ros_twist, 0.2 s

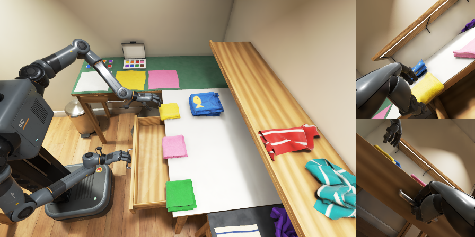R 473 -43 703, 71 -3 -70, 70 -2 72, 0, tips 17 45 121, 24 55 123, 6 53 123, -14 57 120. L 665 231 873, 52 -3 -85, -85 5 -52, 60, tips 17 -8 124, 27 -85 124, 6 -85 124, -16 -85 121. Base. Camera 656 -577 1721, 14 62 -77, 99 -15 5

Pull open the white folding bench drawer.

right_twist: {linear: {x: -0.025, y: 0.001, z: 0.000}, angular: {x: 0.00, y: 0.00, z: 0.00}}
right_gripper: {position: 0.000}
right_thumb: {thumb_x: 0.000, thumb_y: 0.000, thumb_z: 0.000}
right_index: {index_x: 0.000, index_y: 0.000, index_z: 0.000}
right_middle: {middle_x: 0.000, middle_y: 0.000, middle_z: 0.000}
right_ring: {ring_x: 0.000, ring_y: 0.000, ring_z: 0.000}
left_twist: {linear: {x: 0.000, y: 0.000, z: 0.000}, angular: {x: 0.00, y: 0.00, z: 0.00}}
left_gripper: {position: 0.060}
left_thumb: {thumb_x: 0.000, thumb_y: 0.000, thumb_z: 0.000}
left_index: {index_x: 0.000, index_y: 0.000, index_z: 0.000}
left_middle: {middle_x: 0.000, middle_y: 0.000, middle_z: 0.000}
left_ring: {ring_x: 0.000, ring_y: 0.000, ring_z: 0.000}
cmd_vel: {linear: {x: 0.000, y: 0.000}, angular: {z: 0.00}}
